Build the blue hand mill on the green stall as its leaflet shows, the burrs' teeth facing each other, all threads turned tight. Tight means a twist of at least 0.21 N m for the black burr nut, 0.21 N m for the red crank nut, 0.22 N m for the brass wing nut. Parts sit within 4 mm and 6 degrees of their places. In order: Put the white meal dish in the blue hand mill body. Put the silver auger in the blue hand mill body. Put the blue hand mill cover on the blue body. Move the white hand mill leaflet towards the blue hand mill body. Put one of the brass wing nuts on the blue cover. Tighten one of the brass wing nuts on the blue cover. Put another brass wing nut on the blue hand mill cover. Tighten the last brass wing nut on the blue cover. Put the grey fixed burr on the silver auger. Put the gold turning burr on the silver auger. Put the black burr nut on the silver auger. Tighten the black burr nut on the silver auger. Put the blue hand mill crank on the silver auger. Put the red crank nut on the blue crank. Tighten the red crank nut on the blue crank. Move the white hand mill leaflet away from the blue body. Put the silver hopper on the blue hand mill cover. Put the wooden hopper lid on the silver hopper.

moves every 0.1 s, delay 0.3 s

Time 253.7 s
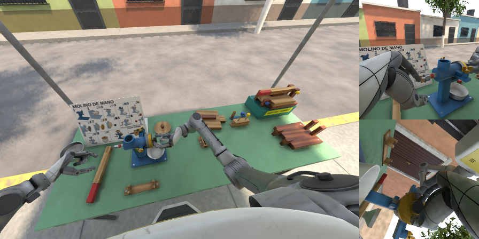C549 R466646344400500505495498400038t514524634i526578635m507578635r489544571e565635296 L399635308563572530506534406020t514475634i517424635m507453580r490457571e375605182 E488549

hold
Rt500501500i500498500m500499500
Rt501504500i500496500m500496500
Ri500496500
Rt501504500i500495500m500496500
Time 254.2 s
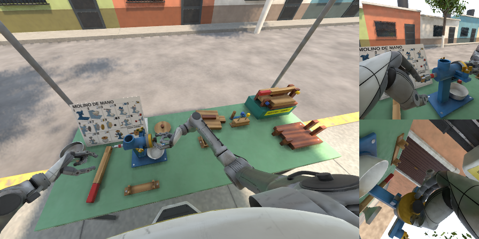C549 R466645344400500505495500400037t514524634i526577635m507577635r489544571e565635296 L399635308563572530506534406020t514475634i517424635m507453580r490457571e375605182 E488549

Rt501503500i500496500m500496500
Rt501503500i500496500m500496500
Rt500506499m500498499
Rt501518495i499492497m499493497r500500497
